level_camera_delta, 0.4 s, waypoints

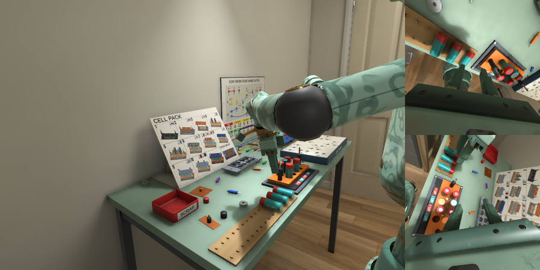R 317 182 862, -64 72 -29, -77 -60 20, 48. L 226 275 692, 26 96 13, 30 -21 93, 36. Base. Camera 388, -1 22 97, 100 5 0

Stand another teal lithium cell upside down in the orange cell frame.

R499499498500499502498 L475516455495528521500 B500500500
